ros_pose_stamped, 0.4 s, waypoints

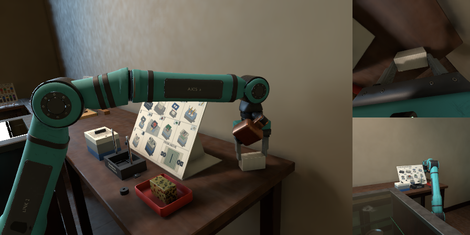R 825 -281 50, 0 0 -100, 88 -47 0, 78. Camera 250 -765 407, 50 82 -27, 84 -54 -10
pose: {position: {x: 0.8247, y: -0.2812, z: 0.0496}, orientation: {x: -0.858, y: -0.513, z: 0.001, w: 0.002}}
gripper: {position: 0.0785}

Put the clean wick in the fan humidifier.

pose: {position: {x: 0.7880, y: -0.2840, z: 0.1902}, orientation: {x: -0.787, y: -0.616, z: 0.001, w: 0.002}}
gripper: {position: 0.0765}
